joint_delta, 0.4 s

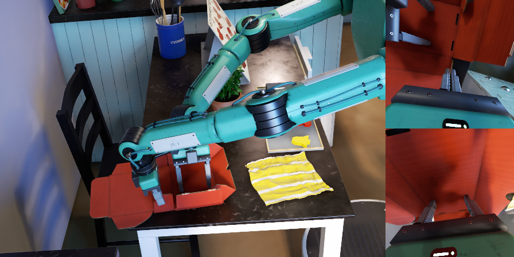R joints 77 -9 -108 43 114 -54 -55, 657 186 18, -7 41 -91, -99 -16 0, 72. L joints 81 18 -109 35 109 -82 22, 752 277 48, -21 -3 -98, -15 99 0, 2. Torso joints 644. Base. Camera 559 1400 1043, 6 -83 -56, -100 -2 -8

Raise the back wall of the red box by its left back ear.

R483486503468504496481501 L549601468743411645651498 T499 B500500500
